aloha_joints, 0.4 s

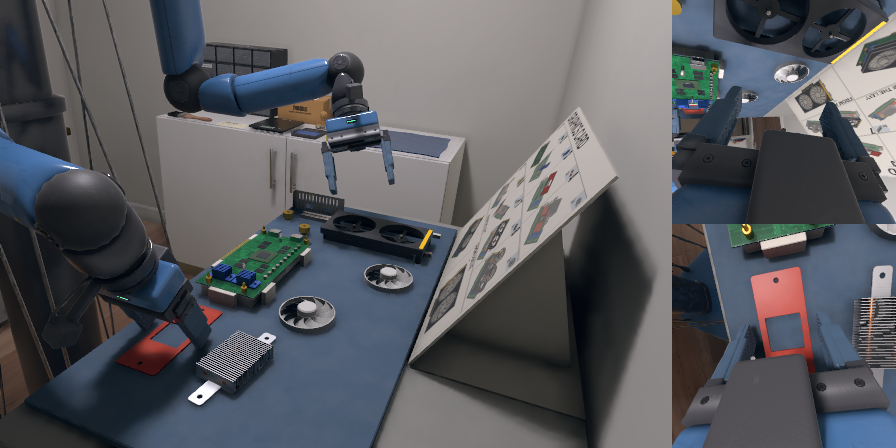R joints 14 -8 99 27 -98 -102, 377 -186 877, 0 46 -89, 100 1 0, 74. L joints 14 -2 109 36 -88 95, 496 186 986, 40 -51 -77, 91 32 26, 94. Torso joints 802. Base. Camera 738 -577 1253, -32 86 -41, 93 37 6
[0.249, -0.039, 1.897, 0.630, -1.538, 1.653, 1.00, 0.242, -0.133, 1.737, 0.469, -1.715, -1.781, 0.79, 0.802, 0.000, 0.000, 0.000]

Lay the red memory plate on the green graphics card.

[0.249, -0.039, 1.897, 0.630, -1.538, 1.653, 1.00, 0.241, -0.135, 1.739, 0.468, -1.715, -1.780, 0.39, 0.802, 0.000, 0.000, 0.000]
